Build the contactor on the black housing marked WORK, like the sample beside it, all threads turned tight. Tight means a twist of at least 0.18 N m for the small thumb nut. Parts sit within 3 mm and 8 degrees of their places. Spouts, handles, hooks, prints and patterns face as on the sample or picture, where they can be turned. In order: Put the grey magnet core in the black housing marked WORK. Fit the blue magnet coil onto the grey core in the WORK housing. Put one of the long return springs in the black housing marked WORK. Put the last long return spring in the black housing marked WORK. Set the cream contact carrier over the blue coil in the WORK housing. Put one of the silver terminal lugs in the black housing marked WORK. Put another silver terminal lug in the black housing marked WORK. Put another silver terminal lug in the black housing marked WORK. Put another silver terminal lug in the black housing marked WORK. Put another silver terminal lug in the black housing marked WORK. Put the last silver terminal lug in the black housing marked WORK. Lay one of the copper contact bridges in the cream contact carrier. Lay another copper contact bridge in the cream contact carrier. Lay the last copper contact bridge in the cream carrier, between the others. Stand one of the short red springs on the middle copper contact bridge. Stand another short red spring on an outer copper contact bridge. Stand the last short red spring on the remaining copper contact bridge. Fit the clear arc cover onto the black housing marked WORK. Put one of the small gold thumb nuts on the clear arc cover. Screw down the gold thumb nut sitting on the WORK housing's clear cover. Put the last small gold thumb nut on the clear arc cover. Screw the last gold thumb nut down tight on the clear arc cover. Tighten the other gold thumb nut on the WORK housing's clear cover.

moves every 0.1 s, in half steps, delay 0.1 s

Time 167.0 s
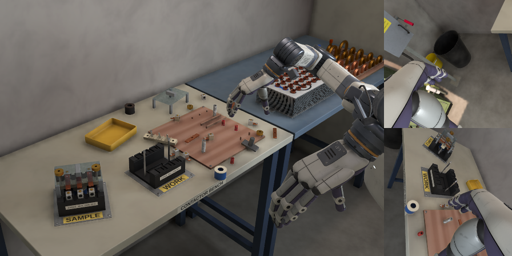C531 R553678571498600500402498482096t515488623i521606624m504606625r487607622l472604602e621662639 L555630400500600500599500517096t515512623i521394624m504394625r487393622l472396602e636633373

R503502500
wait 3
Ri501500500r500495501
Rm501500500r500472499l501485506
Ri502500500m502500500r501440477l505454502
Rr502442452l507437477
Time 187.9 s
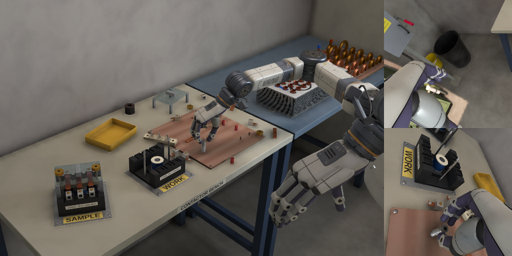C531 R519714586495600499404495474017t515532624i523564625m506565625r490540565l479539559e615665637 L555630400500600500599500517096t515512623i521394624m504394625r487393622l472396602e636633373

Ri500498500m500498500r500500497l500500497
Rt500499500i500501500m499500500r500500501l500500501
Rt500502500i499500500m500499500r500501500l500500499
Rt500500502i500497501m500497501r500500503l500500502
Ri500497501
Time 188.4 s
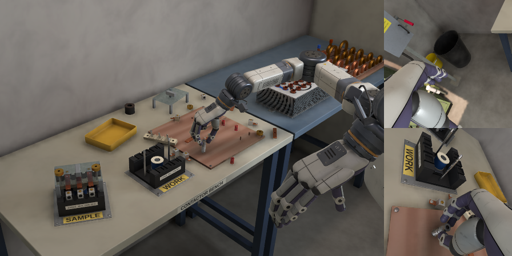C531 R519715586495600499404495474014t515534623i523562625m506563625r490541564l478539558e615665637 L555630400500600500599500517096t515512623i521394624m504394625r487393622l472396602e636633373

Rt500502501i501497501m500496501
Rt500505500i500494500m500495500
Rt500506500i500494500m500494500
Rt500500499i500493499m500499499
Rt500505498i499498499m500498499
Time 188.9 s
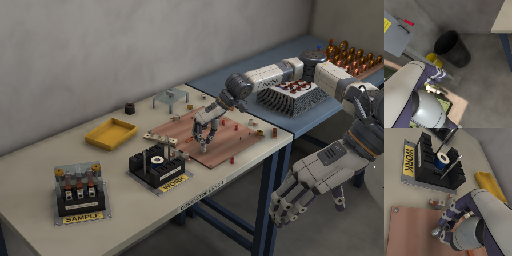C531 R519715586495600499404495474006t515536625i524556626m506558626r490540566l478539559e615665637 L555630400500600500599500517096t515512623i521394624m504394625r487393622l472396602e636633373

Rt501509497i499497499m500497498r500500497l501500498
R500498500t501509498i499499499
R499482499t501506499m500498499r500500497l501500497
R492464494m500497499r500500497
R475442482i499497499l500501498
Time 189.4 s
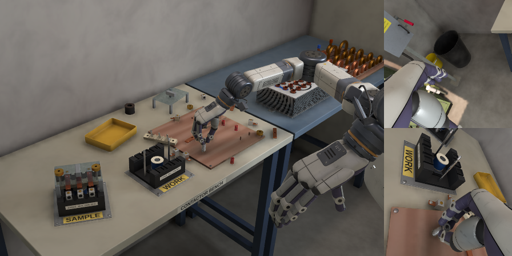C531 R519714586495600499404495474006t515537625i524557626m507558626r490540563l479539557e615665637 L555630400500600500599500517096t515512623i521394624m504394625r487393622l472396602e636633373

R455428468t501506498r500501498e451480478
R440420458l500501499e434472469
R432420452r500501499
R426422449l500500499
R425428447
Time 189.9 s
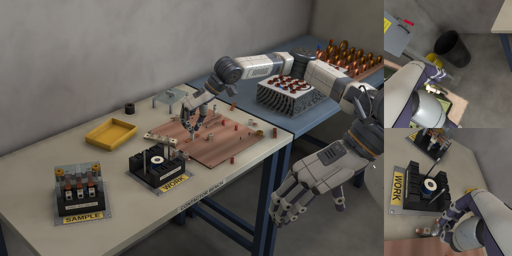C531 R507696578495600499404495473006t515537625i524557626m507558626r490541560l479540555e603660632 L555630400500600500599500517096t515512623i521394624m504394625r487393622l472396602e636633373

R423440446r499501499
R425456447
R444486459
R467510477t501507498i499496498r500500499
R487516493m499496498l500501499
